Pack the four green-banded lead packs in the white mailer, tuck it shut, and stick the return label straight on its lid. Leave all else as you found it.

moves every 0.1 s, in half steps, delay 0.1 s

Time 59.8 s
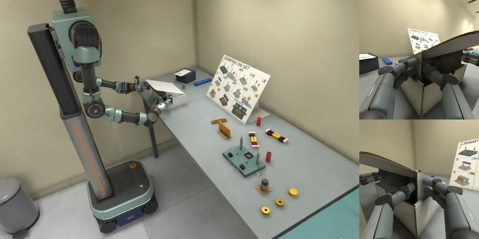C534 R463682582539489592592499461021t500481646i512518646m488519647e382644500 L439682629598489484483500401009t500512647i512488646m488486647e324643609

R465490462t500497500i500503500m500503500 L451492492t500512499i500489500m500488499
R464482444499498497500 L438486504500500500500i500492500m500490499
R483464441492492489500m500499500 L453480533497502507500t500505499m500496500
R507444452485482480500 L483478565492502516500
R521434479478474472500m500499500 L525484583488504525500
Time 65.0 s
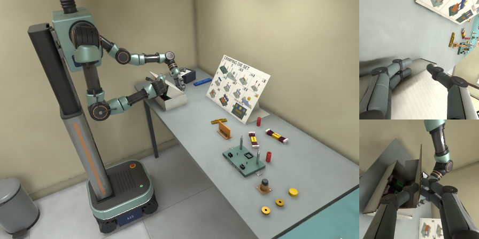C534 R457656585495529596537412529000t500492645i512509647m488506646e389644492 L488686616534572440529431434030t500524645i512477646m488477647e394625626

R506516505508498440500i500486494m500495497
R506522507510500441500t500511495i500487495m500496498
R504528506510502441500 Lm500503500
R506530507511504439500
R508530511511508439500
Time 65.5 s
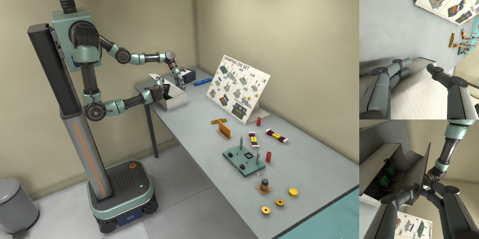C534 R458660585505519598487403520000t500493645i512513647m488505646e384643492 L488686616535572441528431433032t500524645i512477646m488474647e395624626

R510528511513508440500i500484494m500494498 Lm500505499
R511528510514510441500
R515524511518510442500 Lm500505499
R515520511518508447500 L494500493497498501500
R512512508512504466500
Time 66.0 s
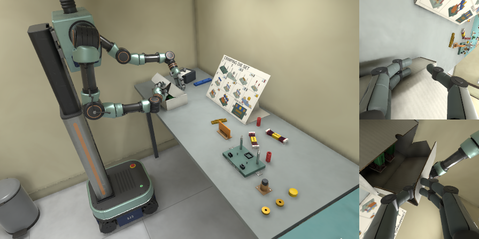C534 R460667587517500599440421510000t500492646i512510646m488507646e382643497 L488686616535572440528431433031t500524645i512477646m488476647e395625626

hold
Rt500513494i500488496 L494500493m500505499
Lm500506499
R500498504499502502500t500510495i500491497m500495498
R498492504491500520500t500503498i500497499m500498499
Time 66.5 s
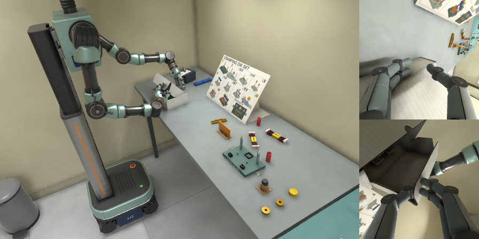C534 R462668588518492598429430507000t500491646i512510646m488506646e384644498 L488686617535572440528431433031t500524645i512477646m488476647e395625626

R494484504483498541500t500499500i500501500m500501500 Lm500506499
R489476499482496553500t500498500i500502500m500502500 Lm500506499
R486474496484494559500t500497500i500504500m500503500
R491470496485492561500t500496500i500505500m500504500
R493470497486494562500t500488499i500513500m500513500
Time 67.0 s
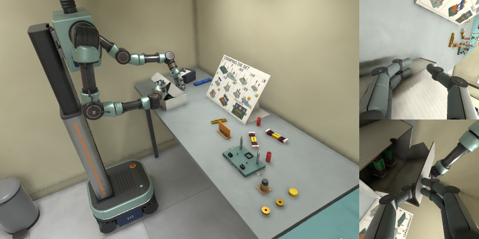C534 R459664587513511598460410516006t500488646i512513646m488510646e381643495 L488686616535572440529431434029t500524645i512477646m488478647e394625626

R496468498486496562500t500483500i500521500m500521500
R496470494488498558500t500486500i500519500 Lm500501499
R496472471494500537500i500507500m500508500 Lm500499500
R493476448496500518500i500498500
R488476450493500521500 Lm500497501
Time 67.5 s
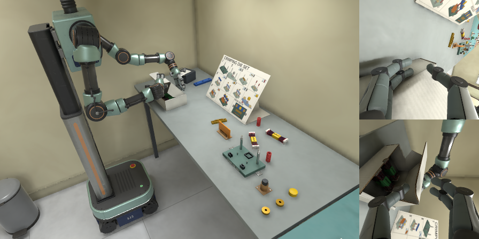C534 R458658583503524597503403524043t500471646i512532646m488529646e386643491 L488686616535572440529431434028t500524645i512477646m488481646e394625626

R484472473487502533500 Lm500497501
R484470501482502543500 Lm500497500
R488470521481502546500i500499500 Lm500497500
R496468533480502548500
R502466538480502548500
